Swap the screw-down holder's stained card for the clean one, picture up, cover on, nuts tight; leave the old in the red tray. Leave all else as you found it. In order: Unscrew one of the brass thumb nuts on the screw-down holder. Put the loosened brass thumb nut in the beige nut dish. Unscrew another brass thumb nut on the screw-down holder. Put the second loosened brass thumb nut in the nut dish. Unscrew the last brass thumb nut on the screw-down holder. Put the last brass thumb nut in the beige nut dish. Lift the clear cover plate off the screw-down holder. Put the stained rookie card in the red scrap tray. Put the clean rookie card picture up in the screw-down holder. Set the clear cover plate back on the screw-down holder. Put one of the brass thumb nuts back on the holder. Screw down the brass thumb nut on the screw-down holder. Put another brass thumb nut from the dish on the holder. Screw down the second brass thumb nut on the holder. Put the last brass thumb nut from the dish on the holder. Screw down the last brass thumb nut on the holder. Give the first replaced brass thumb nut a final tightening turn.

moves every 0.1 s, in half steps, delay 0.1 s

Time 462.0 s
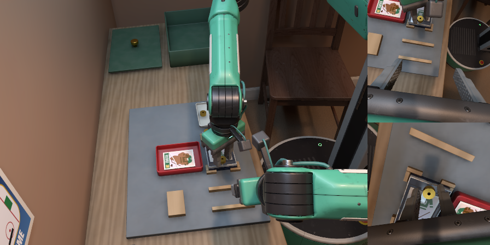C545 R520691402500600500428500431030e530610491 L533659358494579561600500510090e629607320

R502496501500390500500
R502496501501390498500
R500498503500416500500
R502498504500460500500
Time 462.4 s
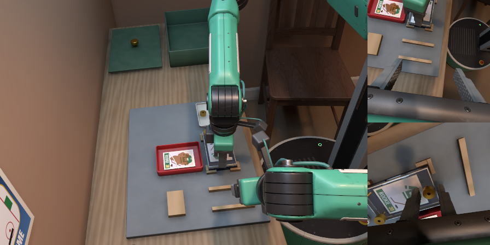C545 R519691402500600500500500400030e530608491 L533659358494579561600500510090e629607320

hold
hold
R502498501500502500470
hold
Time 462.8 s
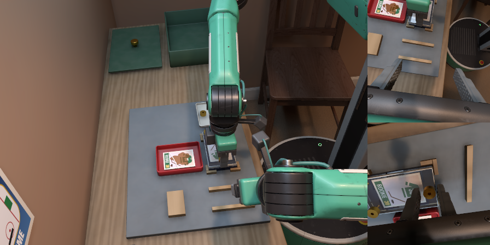C545 R519691402500600500510500401029e529608491 L533659358494579561600500510090e629607320

hold
hold
R502498504500524500500
R502498504500568500500
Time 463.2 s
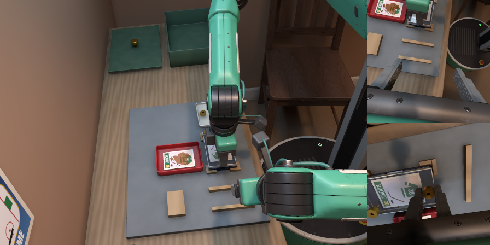C545 R519691402500600500508500400020e529608491 L533659358494579561600500510090e629607320

R502498504500600500500
R502498504499610502500
R502498504499610502500
R502498504500610500500
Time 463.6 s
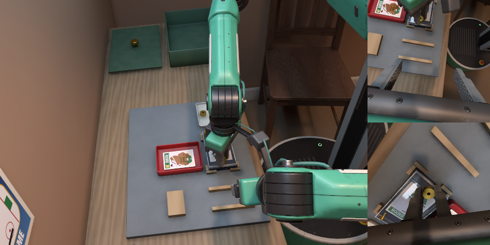C545 R520691402500600501439500421020e530609491 L533659358494579561600500510090e629607320

R502500504500610500500
R502498504499610502500
R502498504499608502500e506518502
R502500504500610500500
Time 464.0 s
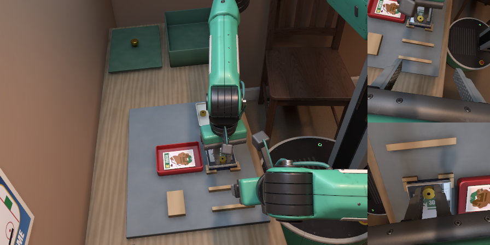C545 R520691402500600500400500492020e530611492 L533659358494579561600500510090e629607320

R502500504500608500500
R502498504499610502500
R502500504499610502500
R502500504500610500500
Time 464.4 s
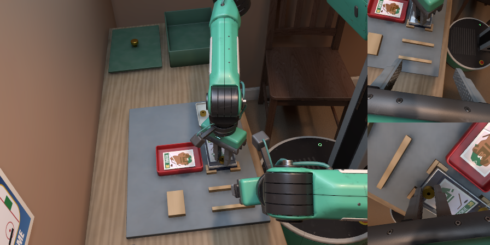C545 R520691402500600500427500569020e531614493 L533659358494579561600500510090e629607320

R502500504500608500500
R502500504500608500500
R501500506500608500500
R501500506500610500500
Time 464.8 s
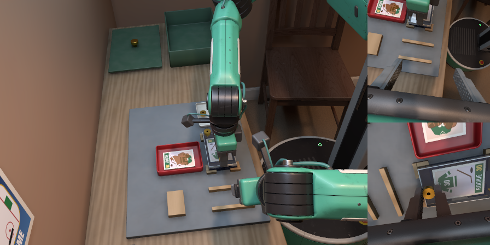C545 R520691402500600500491500600020e532617493 L533659358494579561600500510090e629607320

R501500506500610500500
R501500506500610500500
R501500506500610500500e515524496
R501500506500610500500
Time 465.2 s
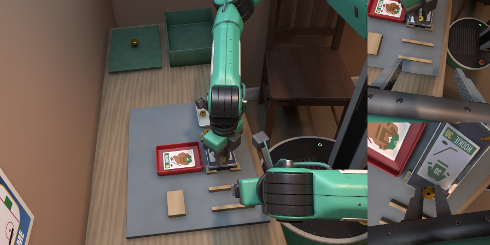C545 R520691402500600500575500566020e533620493 L533659358494579561600500510090e629607320

R501500506500586500500
R501500506500540500500
R501500506500510500500
hold
